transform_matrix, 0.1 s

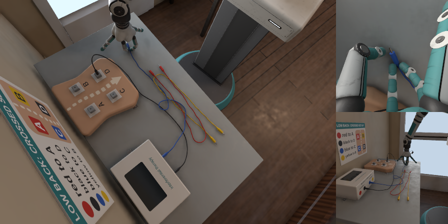R 469 -357 18, 0 1 -100, 26 96 1, 30, tips 0 -34 147, 113 -37 129, 15 21 148, -4 8 146, -111 -36 131. Base. Camera 828 105 804, -29 -10 -95, -64 76 11
matrix: -0.964 0.265 0.002 0.469 0.265 0.964 0.010 -0.357 0.001 0.010 -1.000 0.018; gripper: 0.030; thumb: 0.000 -0.034 0.147; index: 0.113 -0.037 0.129; middle: 0.015 0.021 0.148; ring: -0.004 0.008 0.146; little: -0.111 -0.036 0.131
base: 0.000 0.000 0.000

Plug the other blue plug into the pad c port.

matrix: -0.965 0.264 0.003 0.469 0.264 0.964 0.008 -0.356 -0.001 0.008 -1.000 0.021; gripper: 0.036; thumb: 0.000 -0.038 0.147; index: 0.112 -0.036 0.130; middle: 0.018 0.026 0.147; ring: -0.008 0.013 0.146; little: -0.113 -0.036 0.130
